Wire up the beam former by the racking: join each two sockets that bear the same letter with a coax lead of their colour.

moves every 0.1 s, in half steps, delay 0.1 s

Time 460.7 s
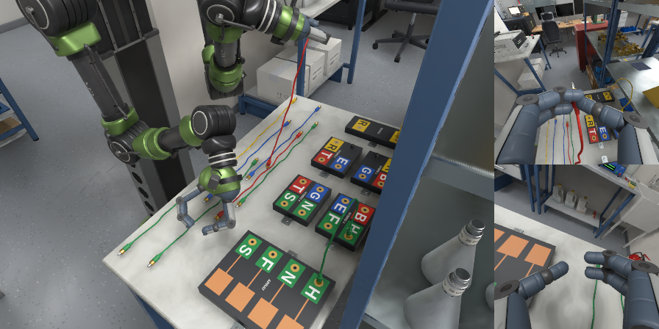C543 R462643356451559436413462531020t500481629i512518631m488518631e407643435 L529573435561542568568517429000t500508629i512500628m488489631e473614463

L403468414501490484500
L404474412501490484500
L410482412501490484500
L417488416501490484500
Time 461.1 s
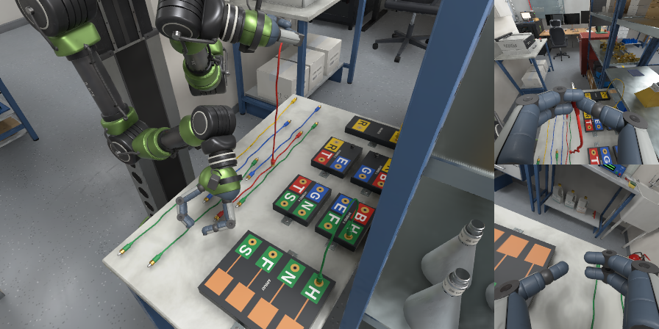C543 R462644356451559436413462531020t500481629i512518631m488518631e407643435 L513567420560536572573511433000t500508629i512500628m488489631e463605454

L431494426501492484500t500494497i500503497m500515488
L444498439501492484500
L458502454500492485500
L472502468499494489500t500495499i500502498m500514489
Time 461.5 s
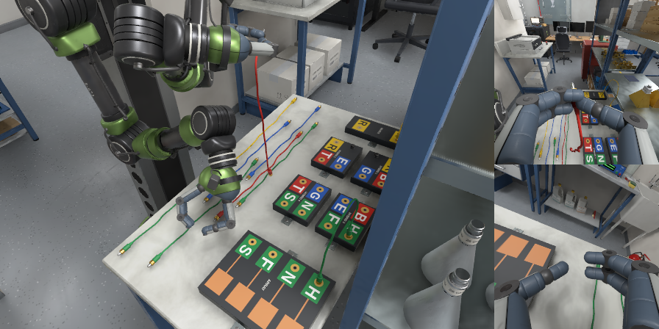C543 R462644356451559436413462531020t500481629i512518631m488518631e407643435 L501566407559529575578504437000t500507629i512500628m488489631e456596449

L490506493499496496500
L508510515499500504500
L528520540499504510500
L541528557497506516500
